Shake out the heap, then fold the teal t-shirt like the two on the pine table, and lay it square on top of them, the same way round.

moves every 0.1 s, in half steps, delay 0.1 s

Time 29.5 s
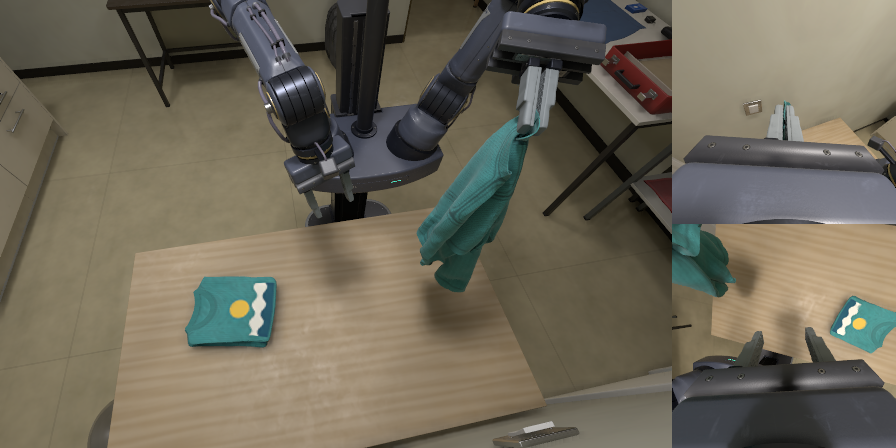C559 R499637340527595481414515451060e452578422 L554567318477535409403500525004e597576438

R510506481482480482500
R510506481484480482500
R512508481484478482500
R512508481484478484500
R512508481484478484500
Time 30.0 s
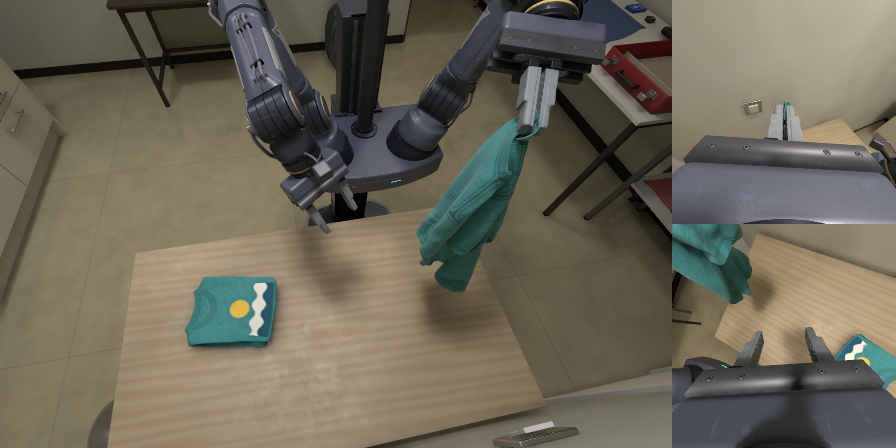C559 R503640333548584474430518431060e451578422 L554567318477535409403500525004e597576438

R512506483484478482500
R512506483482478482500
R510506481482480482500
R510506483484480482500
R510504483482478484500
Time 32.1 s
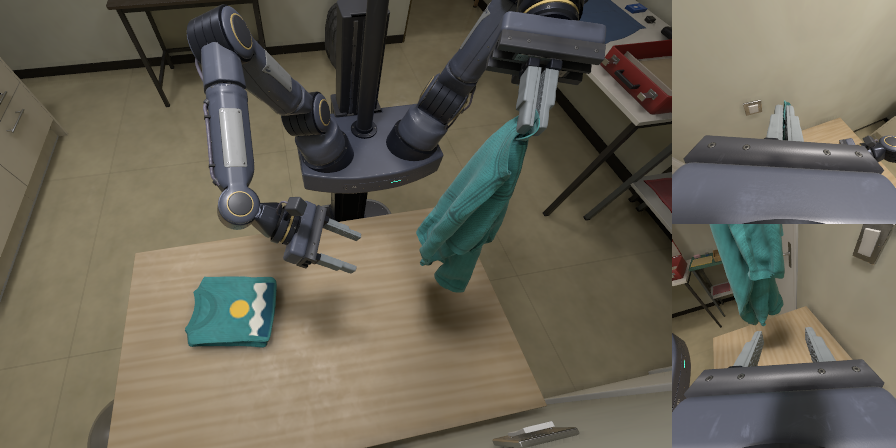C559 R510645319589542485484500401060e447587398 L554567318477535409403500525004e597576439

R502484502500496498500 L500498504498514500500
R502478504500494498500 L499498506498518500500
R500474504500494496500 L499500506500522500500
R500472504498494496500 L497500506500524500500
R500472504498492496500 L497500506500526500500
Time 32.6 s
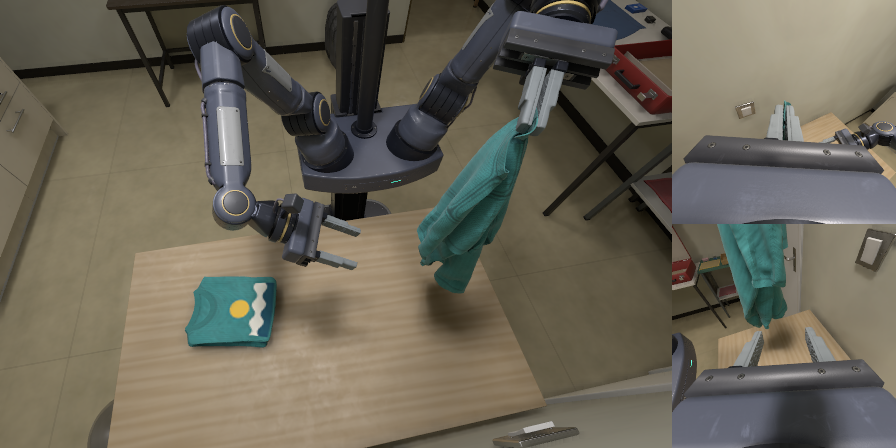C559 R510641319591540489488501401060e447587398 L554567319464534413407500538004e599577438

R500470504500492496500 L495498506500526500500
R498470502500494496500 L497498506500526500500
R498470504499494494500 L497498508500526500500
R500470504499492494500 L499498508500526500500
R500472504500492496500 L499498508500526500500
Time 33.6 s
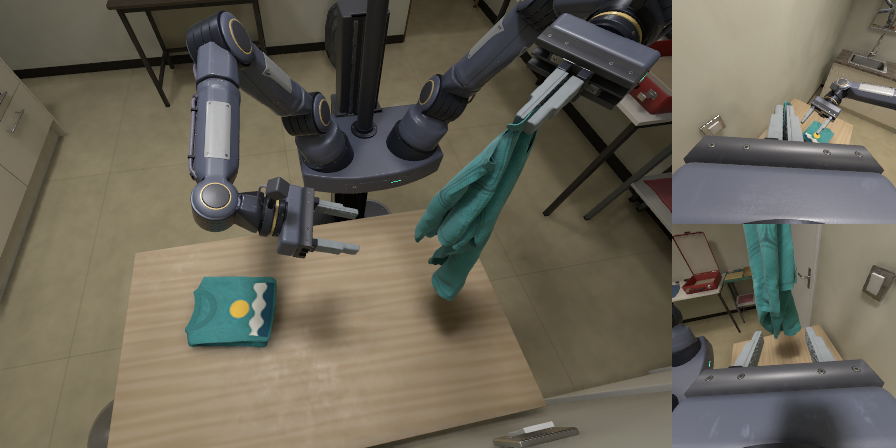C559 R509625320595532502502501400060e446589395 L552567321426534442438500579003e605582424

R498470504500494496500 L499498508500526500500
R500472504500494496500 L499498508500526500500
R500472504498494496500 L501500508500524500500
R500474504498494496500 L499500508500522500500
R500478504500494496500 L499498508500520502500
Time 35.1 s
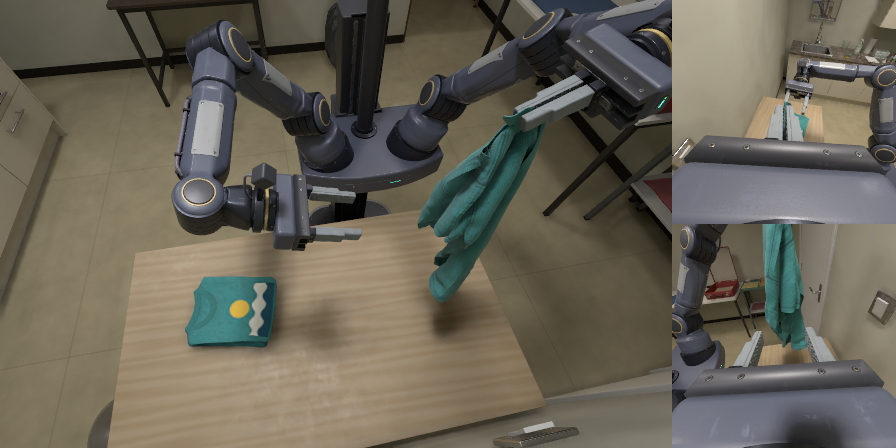C559 R508614320596526511511500401060e446591392 L552567323411534470468500595003e603591406

R502496504
hold
R500498504
L500498502
hold
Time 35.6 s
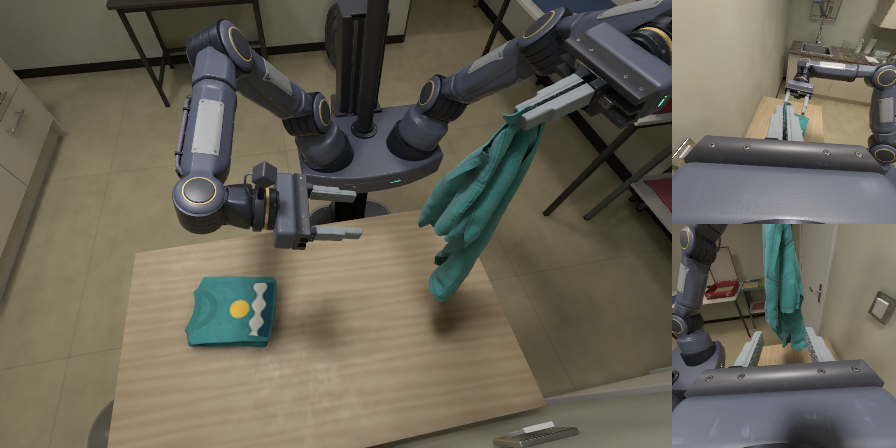C559 R508614321596526511511500401060e446590392 L552567323411534470468500595003e603591406

hold
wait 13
R510490505500500498484
R517482508
R529474513500498496500
R539466516498498496500
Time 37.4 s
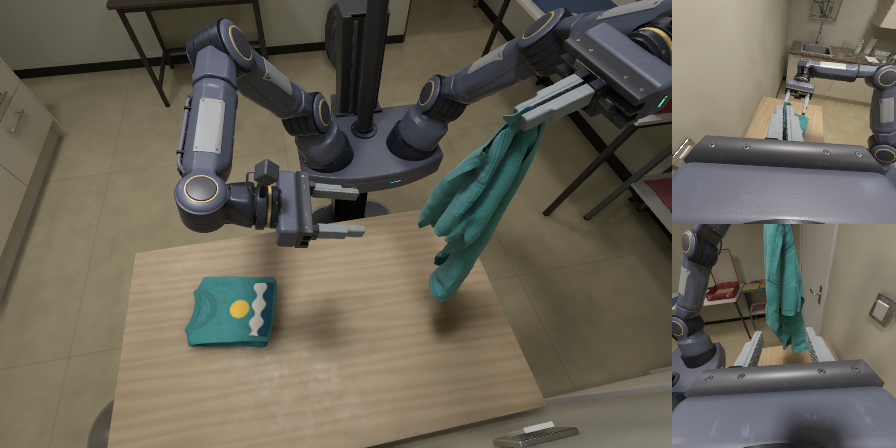C559 R511611321596525511511501401055e447590393 L552567323411534470468500595003e603591406

R546464519498498496500
R552464519501498494500
R554470520501496492500
R556476518501496494500
R559484516500498496500
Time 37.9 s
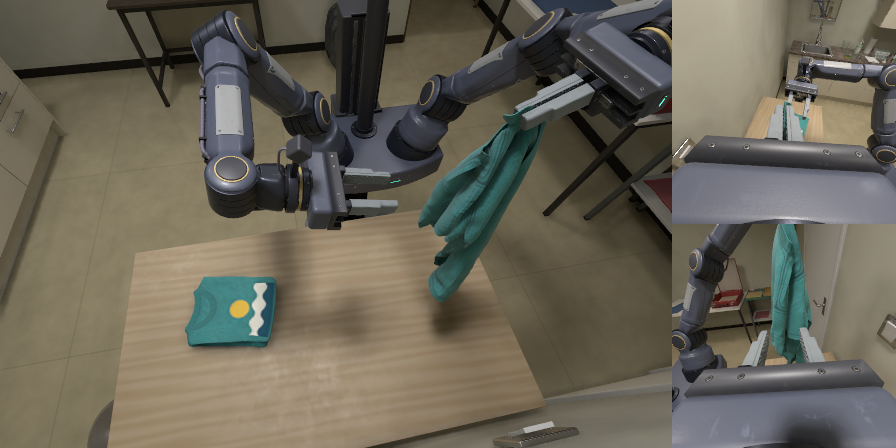C559 R523603325597520513514500401044e450588394 L552567323411534470468500595003e603591406

R559492516500498496500
R559498516
R561502514
R555504514
R547506511
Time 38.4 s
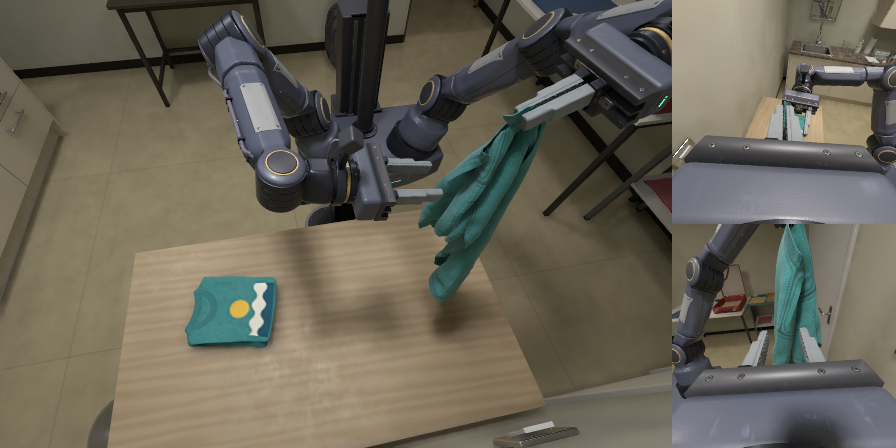C559 R541602329597517515516500401044e454587393 L552567323411534470468500595003e603591406

R537506510
R525504509
R512502505
hold
hold
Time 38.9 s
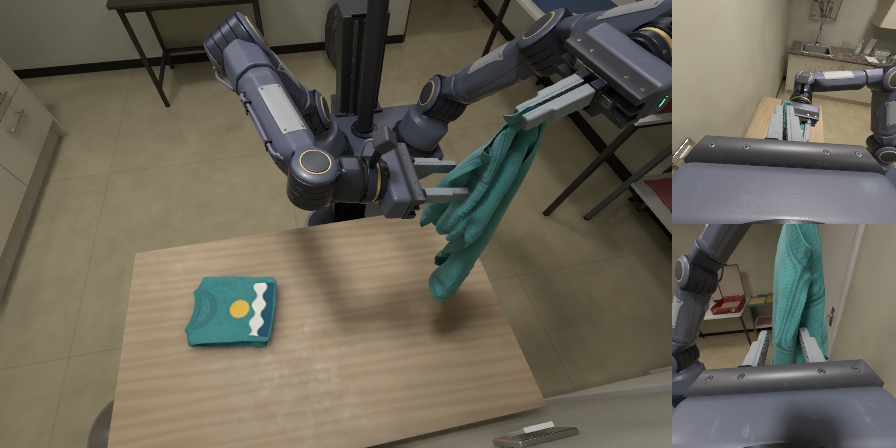C559 R548603330597517515516500401044e455587392 L552567323411534470468500595003e603591406

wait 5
R500498504500500500460
R500498504500500500460
R500498502500500500460
hold
hold
R500500504498500500467
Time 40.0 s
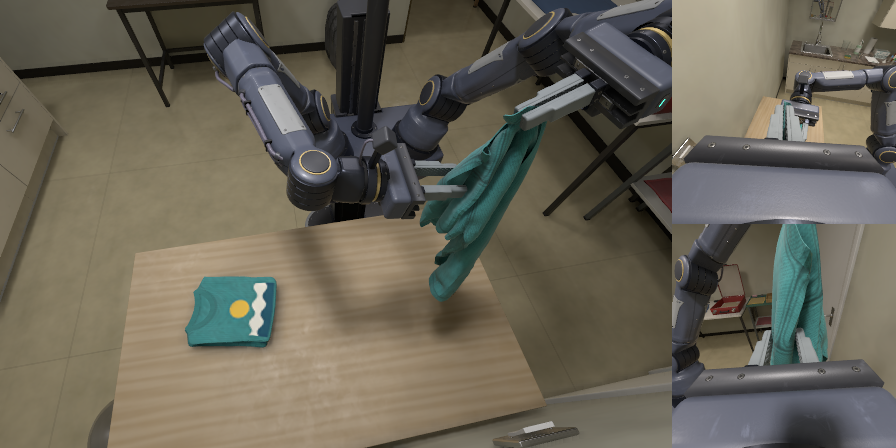C559 R548603330597517515515500401018e455587392 L552567323411534470468500595003e603591406

hold
hold
hold
hold
hold
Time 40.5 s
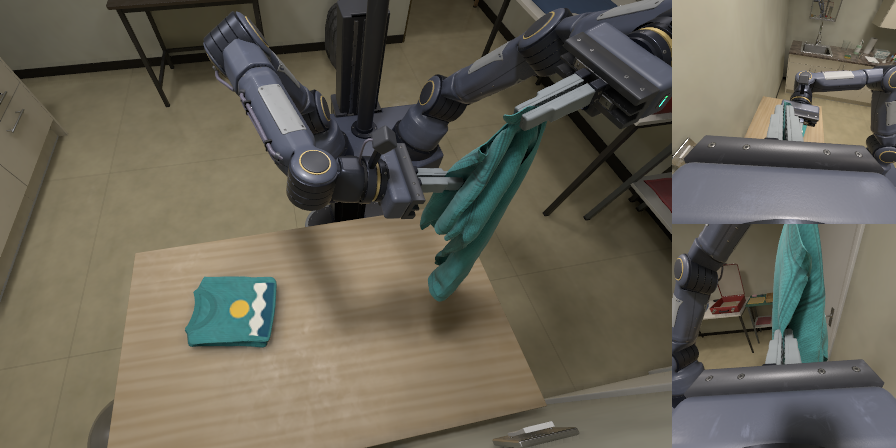C559 R548604330597517515515499401003e455587392 L552567323411534470468500595003e603591406

hold
hold
R492492501500502504500 L508504505
R484486498501504510500 L515508508
R476482496500506516500 L525514509500498500500
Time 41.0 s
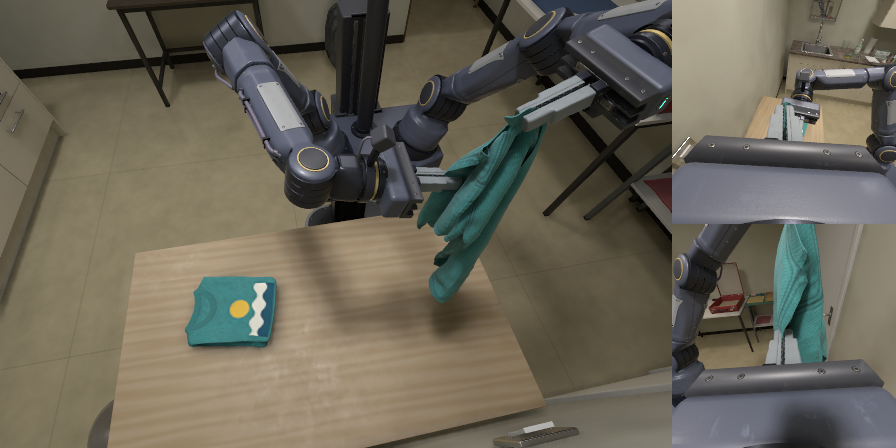C559 R547603330597519514514500401003e455587392 L553568323411534470468500595003e604591407

R471476493498508520500 L531520509
R467472493498510524500 L535528510500498500500
R467470493497512528500 L535534510500496500500
R475472493497512528500 L531536511
R481472494497512528500 L525542509500496498500
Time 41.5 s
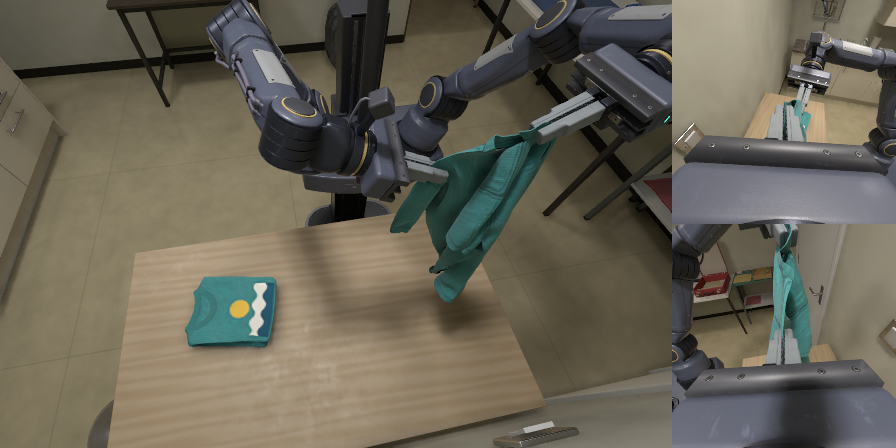C559 R538595327590543504504500400003e457584397 L562576325412534467465500594003e612589416

R488474495500510524500 L518546506500496498500
R496476498500506520500 L511546507500496500500
R502478500500506518500 L509550507500494500500
R506478501500506516500 L507554507500494500500
R510478501501506514500 L505558509500496498500
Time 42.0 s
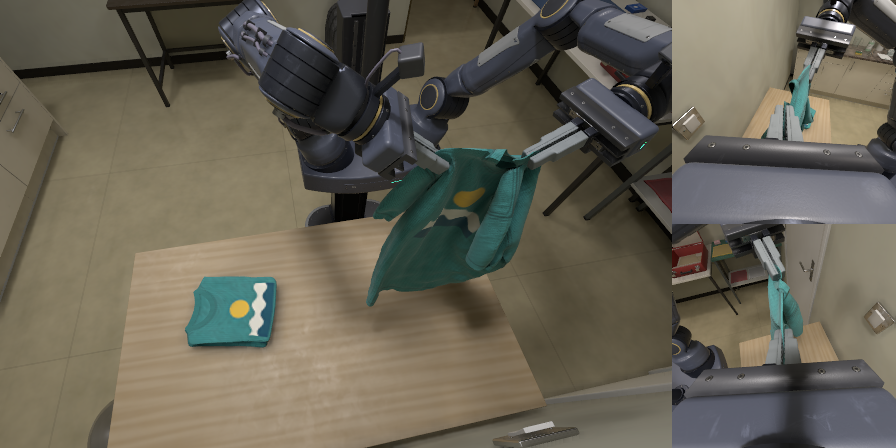C559 R538589326580560498497500400003e463583395 L566590326413534463461500592003e616587425

R514478501500506516500 L505564509500496498500
R516482504501506514500 L505560509500494498500
R518484504499504512500 L505556509
R514486503499504508500 L503544508500496498500
R510488503500502504500 L504534504
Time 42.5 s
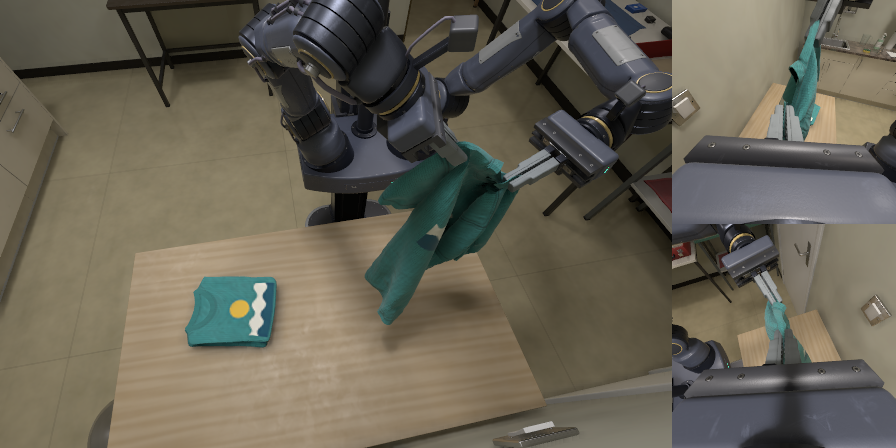C559 R543586326571570495493500400002e473584391 L566605328415533459457500590003e618586431

L504520504
hold
R494490503498502498500
hold
hold
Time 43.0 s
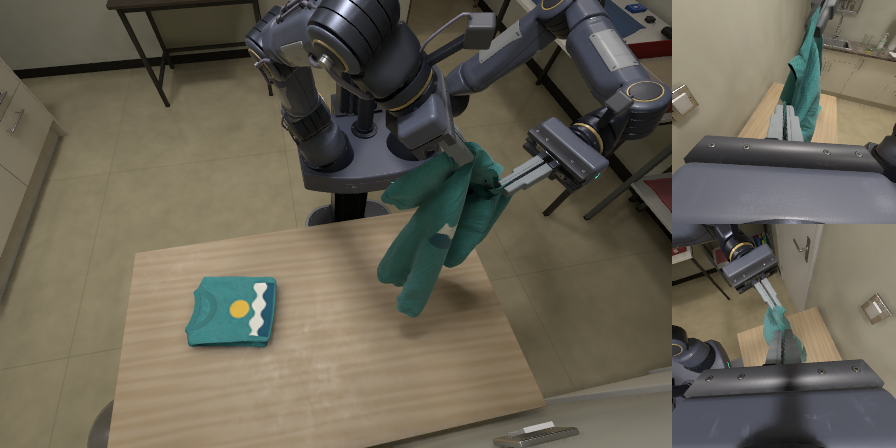C559 R544586326570572495492500400002e474584390 L566606328415533459456500590003e618586431

hold
hold
hold
hold
hold
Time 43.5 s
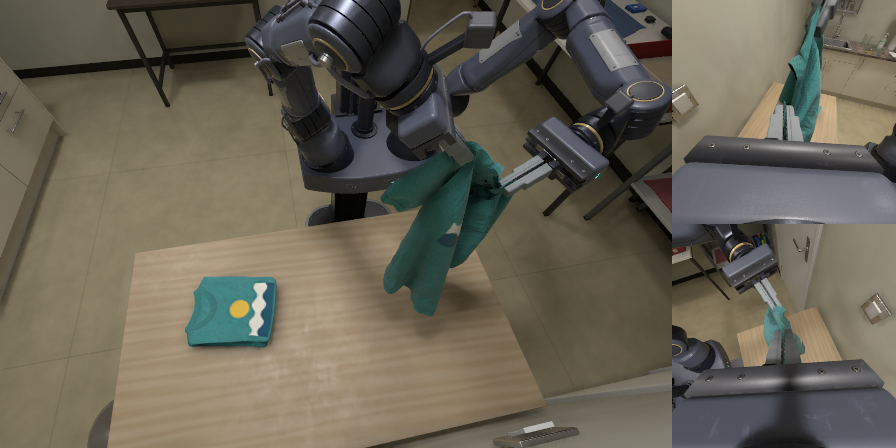C559 R544586327570572495492500400002e474584391 L566606328415533459456500590003e618586431

hold
hold
hold
hold
L498498498500500498522
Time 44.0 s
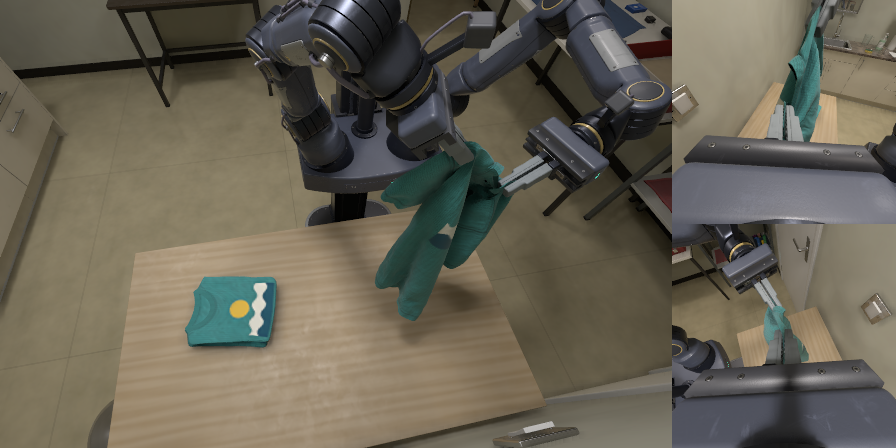C559 R544586327570572495492500400002e474584391 L566606328415533459456500590003e618586431

L494492497
L504494500
L519498506
L539504514
L548504521500500498500
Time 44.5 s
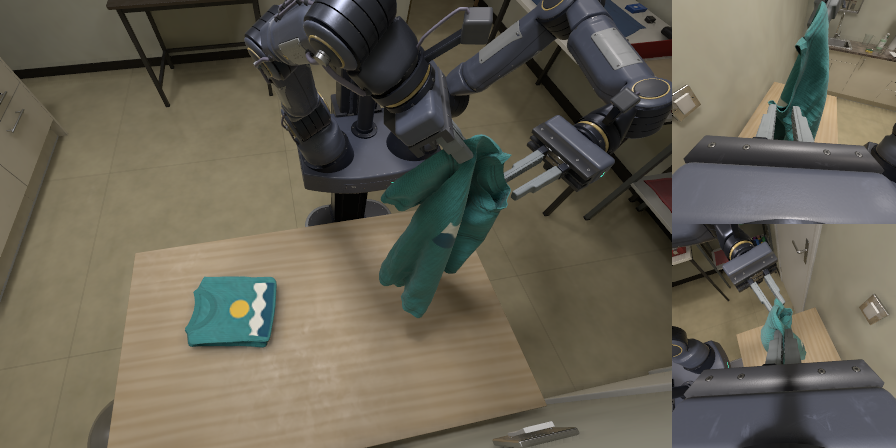C559 R543585326570571494492500400002e474584391 L569606329415534459456500590025e618586432

L552508523
L552510521500500500535
L547514517500502500500
L539516514500504500500
L535524512500504500500
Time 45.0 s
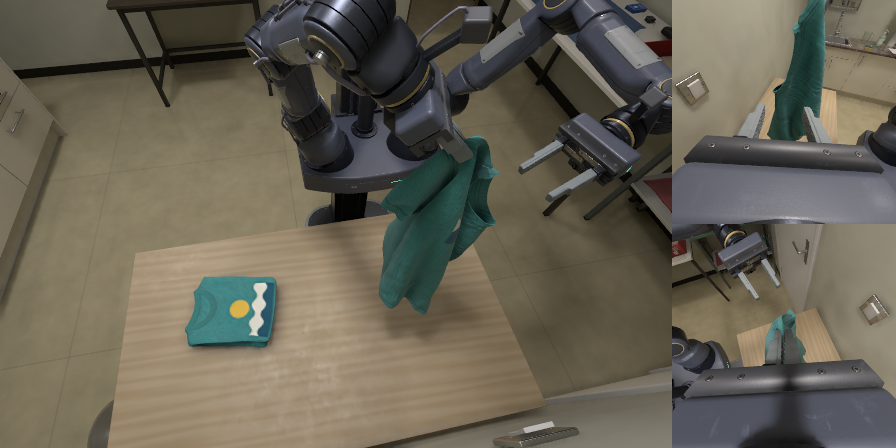C559 R543585326571571494492500400002e474584391 L583609333415534460457500590060e621586435

L533530509500504500500
L531536509500504502500
L529544509500506502500
L525550509500506500500
R498498502 L523554508500504500500
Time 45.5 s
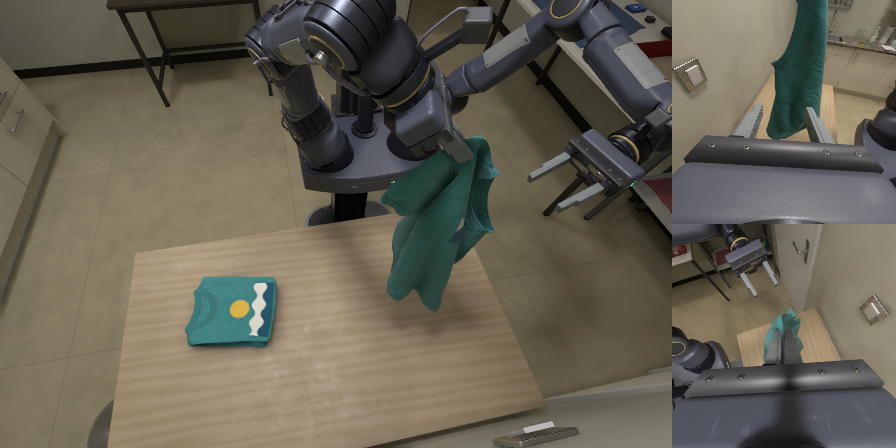C559 R543585326571571494492500400002e474584391 L591619335413533463461500592060e624589433

L517552508500504502500
L511546507500504502500
L508538505
L504526504500502500500
L502514504
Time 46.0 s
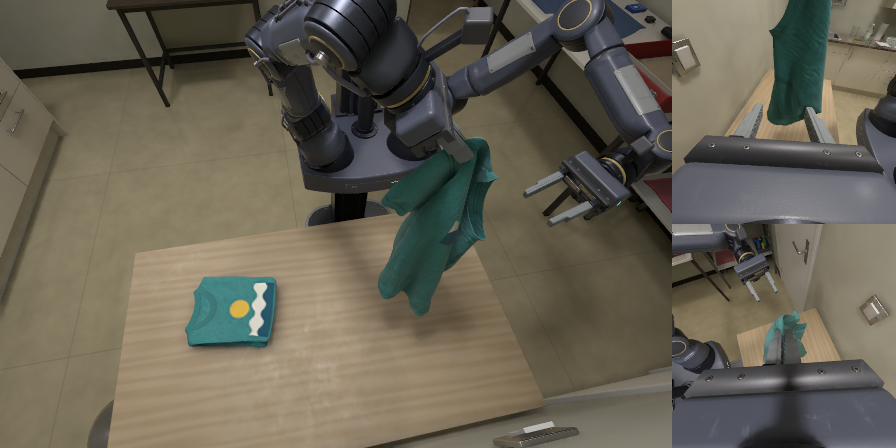C559 R543585326571571494492500400002e474584391 L596632336411532466464500593060e629594430

hold
hold
hold
hold
hold
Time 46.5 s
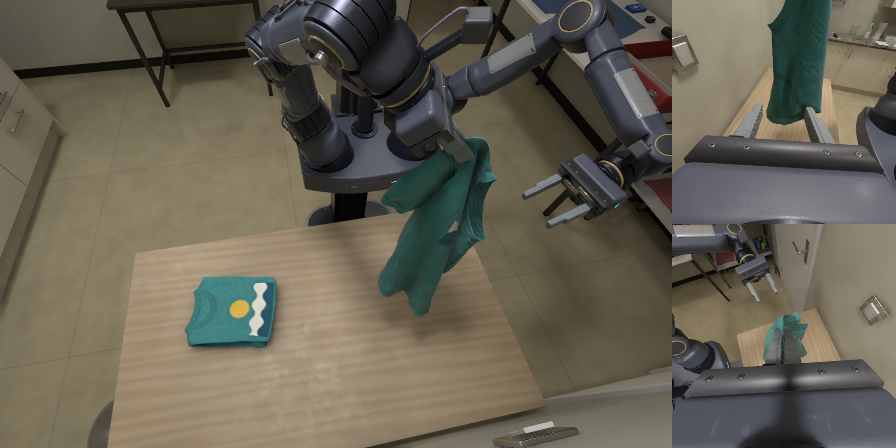C559 R543585326571571494492500400002e474584391 L596633337411532466464499593060e629594430

L496498500
hold
hold
hold
hold
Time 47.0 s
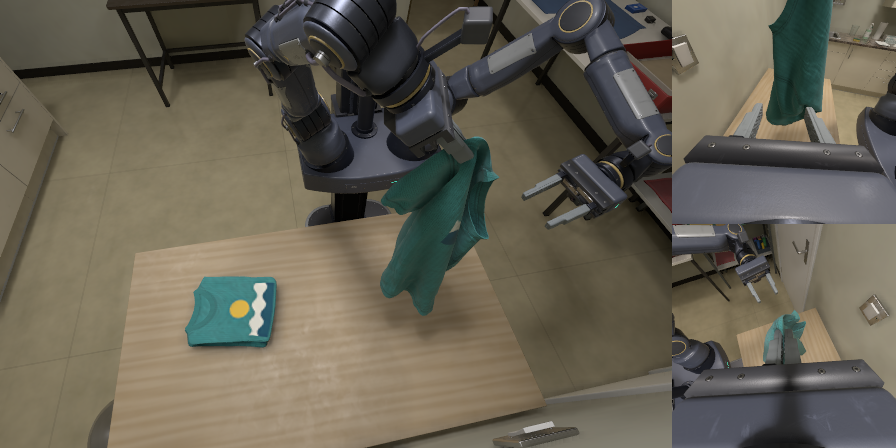C559 R543585326571571494492500400002e474584391 L596633336411532466464500593060e629594430

hold
hold
hold
hold
hold
hold
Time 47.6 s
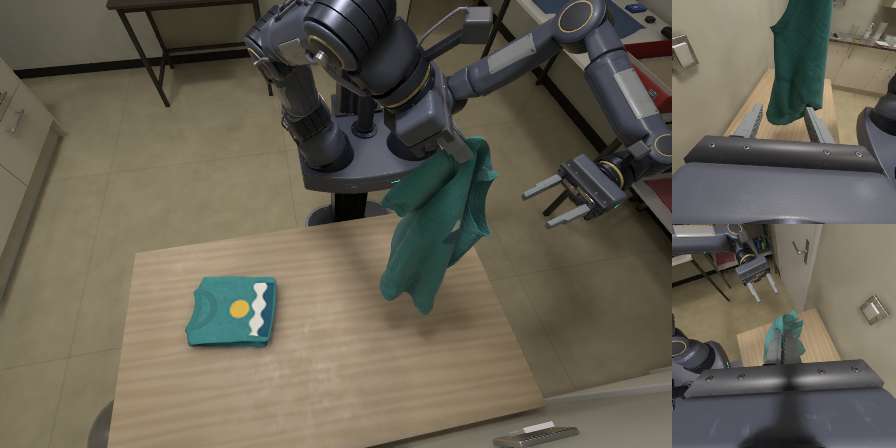C559 R543585326571571494492500400002e474584391 L596633336411532466464500593060e629594430

hold
hold
hold
L498498502
hold
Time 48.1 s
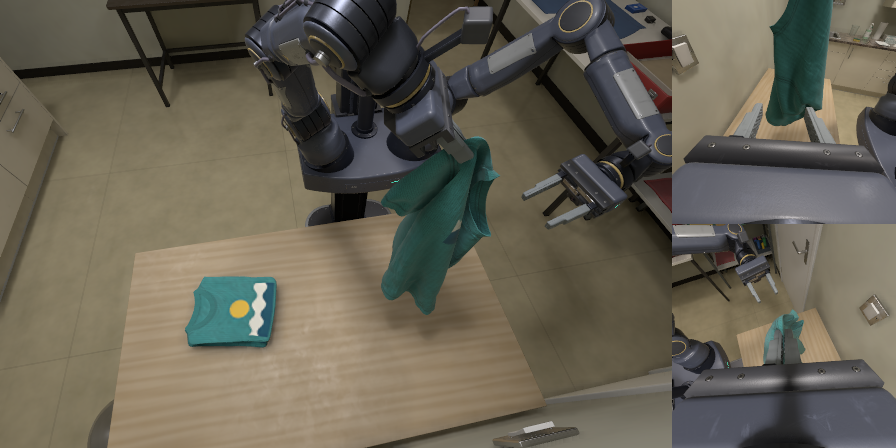C559 R543585326571571494492500400002e474584391 L596633336411532466464500593060e629594430

hold
hold
hold
hold
hold
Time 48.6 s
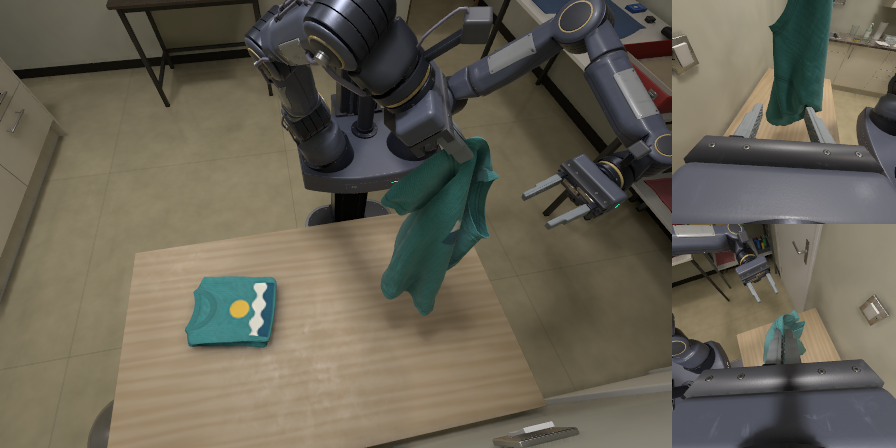C559 R543585326571571494492500400002e474584391 L595633336411532466464500593060e629594430

hold
hold
hold
hold
hold
R498500504500496502500 L498500504
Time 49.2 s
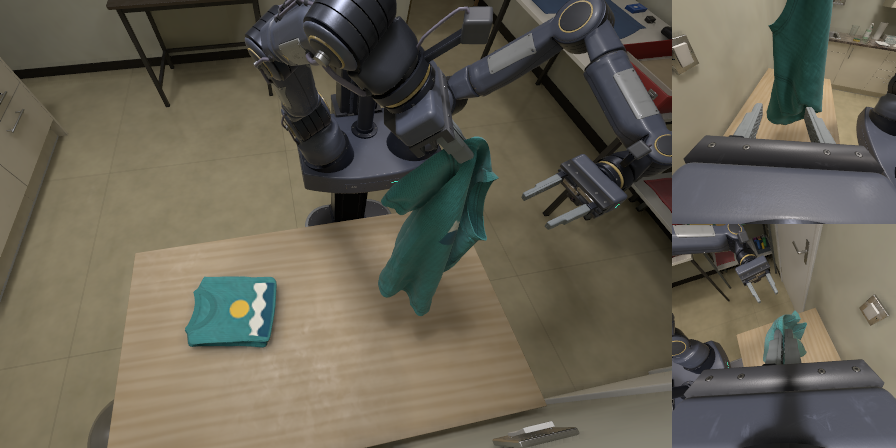C559 R543585326571571494492500400002e474584391 L595633336411532466464500593060e629594430

R495504506498492504500 L498504504
R495508510495490508500 L497508506498502500500
R495510512495488510500 L495512508
R495512514495484512500 L495514510500504500500
R495514514493480511500 L495516510
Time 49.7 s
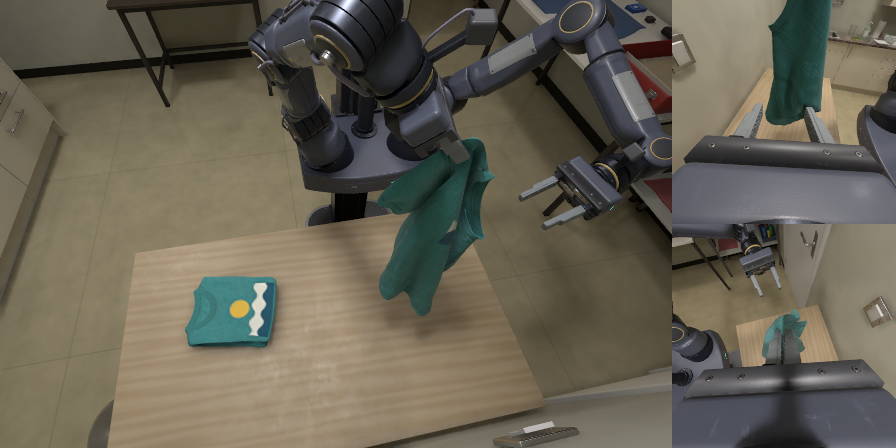C559 R543587328565576499503496400002e476585389 L595636337411532468466500594060e630594430

R493516513493480513500 L495516508500504502500
R493516513493480513500 L495516510
R493516513493480513500 L495518510500504500500
R493514513493480513500 L495516510500504500500
R492514515493480513500 L495516510
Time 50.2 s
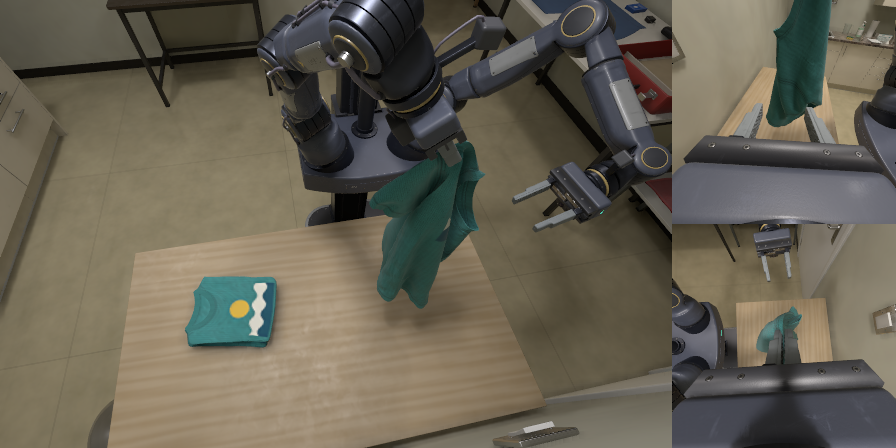C559 R541592331555583505523491403002e480586387 L594641339409531471469500595060e631596429

R493516513493480513500 L495516510498502502500
R493516513493480513500 L493516509498504502500
R493516513493480513500 L495516508500504500500
R491514511493480513500 L495518508500504500500
R491514513493480513500 L495518510
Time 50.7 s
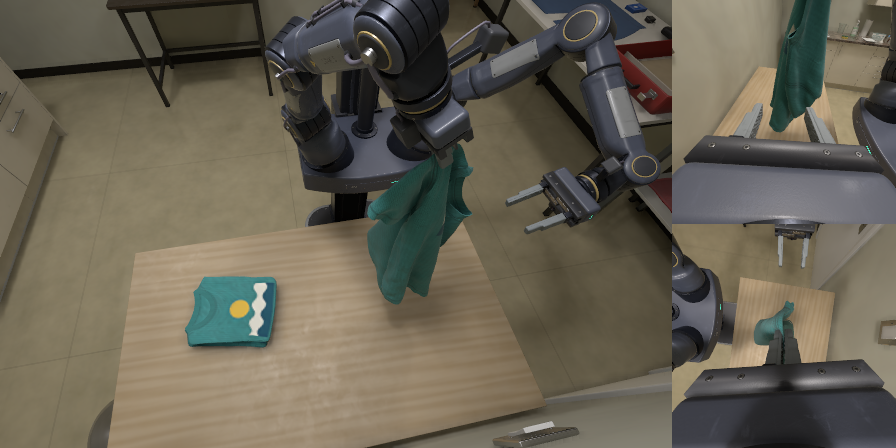C559 R540596334544590508540489409002e482587387 L593645341408530473472500596060e632597428

R493514513493480513500 L495516510500502502500
R493514513493480513500e515496508 L495514510500504502500
R493516511493480513500e522490516 L493516507
R491516513493480513500e520490520 L495516508500504500500
R491516513493480513500e518492520 L495518510
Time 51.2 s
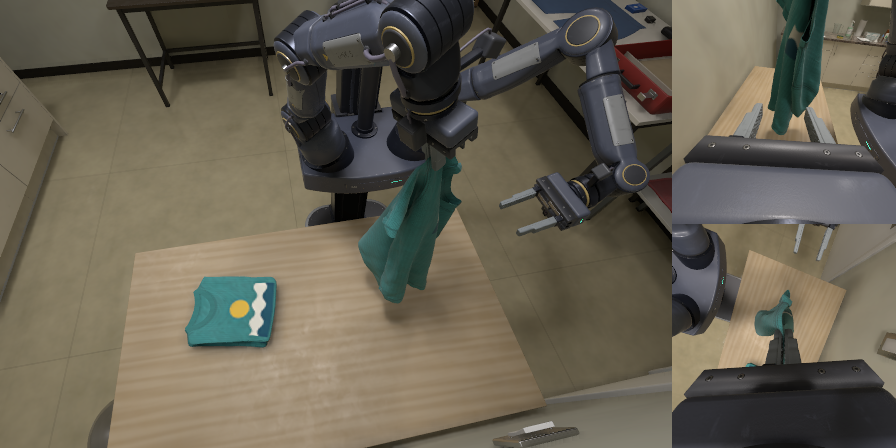C559 R538601337529595509560489421002e487585390 L592651343407528476475500597060e634600427

R491514511493480513500e520492520 L495516510500502500500
R491514511493480513500e518492518 L493516509498504500500
R491512511493480513500e515496516 L495518510498504502500
R491512509493480513500e515498512 L495518510500504502500
R493512509493480513500e513496511 L495516510
